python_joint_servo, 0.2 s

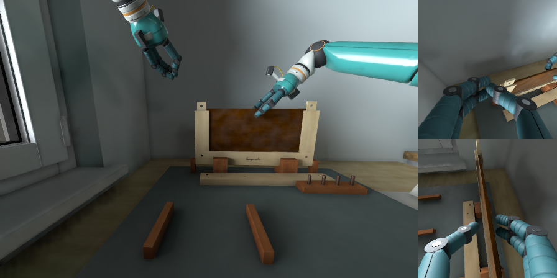R joints 44 79 -9 79 108 -80 43, 531 -431 238, 46 52 -72, 79 -61 6, 26, tips 0 -22 145, 12 21 146, -12 21 147. L joints 103 12 -38 48 66 -65 89, 648 -175 362, 51 -61 -60, -79 -62 -4, 0, tips 0 6 145, 12 -3 146, -12 -3 146. Torso joints 483. Base. Head -29 10. Camera 189 -46 235, 86 -48 -18, -49 -87 0
right.servo_j([0.759, 1.383, -0.157, 1.374, 1.887, -1.402, 0.756])
right.gripper.move(0.026)
right.move_thumb(0.000, -0.022, 0.145)
right.move_index(0.012, 0.021, 0.146)
right.move_middle(-0.012, 0.021, 0.147)
left.servo_j([1.801, 0.217, -0.656, 0.845, 1.146, -1.130, 1.554])
left.gripper.move(0.000)
left.move_thumb(0.000, 0.006, 0.145)
left.move_index(0.012, -0.003, 0.146)
left.move_middle(-0.012, -0.003, 0.146)
torso.move(0.483)
base.move(0.000, 0.000, 0.000)
head.move(-0.513, 0.180)

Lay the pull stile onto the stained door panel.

right.servo_j([0.768, 1.386, -0.158, 1.370, 1.889, -1.409, 0.759])
right.gripper.move(0.025)
right.move_middle(-0.012, 0.022, 0.147)
left.move_thumb(0.000, 0.006, 0.144)
left.move_index(0.012, -0.002, 0.146)
left.move_middle(-0.012, -0.002, 0.145)
